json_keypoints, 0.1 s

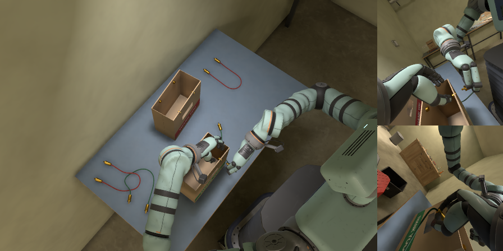R 335 111 165, 15 39 -91, -13 92 37, 1, tips 16 29 89, 16 47 91, 5 38 53. L 393 120 214, -28 -27 -92, -25 95 -20, 32, tips 12 -17 105, 18 -62 105, 4 -62 105. Base. Camera 186 440 1310, 28 -27 -92, -68 -73 0
{"right": {"points": [317.1, 63.8, 273.9, 336.5, 101.2, 161.0, 333.7, 120.5, 168.9], "thumb": [15.6, 28.8, 89.1], "index": [15.5, 47.1, 91.0], "middle": [5.4, 37.9, 52.7]}, "left": {"points": [426.9, 152.5, 323.9, 386.7, 144.2, 208.2, 400.0, 94.9, 218.9], "thumb": [12.2, -17.0, 104.8], "index": [17.7, -61.9, 105.2], "middle": [3.5, -61.8, 105.1]}, "base": [0.0, 0.0, 0.000]}

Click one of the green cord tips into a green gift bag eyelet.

{"right": {"points": [325.2, 66.6, 273.3, 344.6, 104.0, 160.5, 341.9, 122.4, 167.9], "thumb": [16.6, 39.8, 84.6], "index": [18.0, 35.1, 83.5], "middle": [5.4, 37.9, 52.6]}, "left": {"points": [427.1, 151.3, 324.6, 386.9, 143.3, 208.8, 400.3, 93.5, 219.5], "thumb": [12.3, -16.7, 104.9], "index": [17.7, -62.1, 105.3], "middle": [3.5, -61.3, 105.3]}}
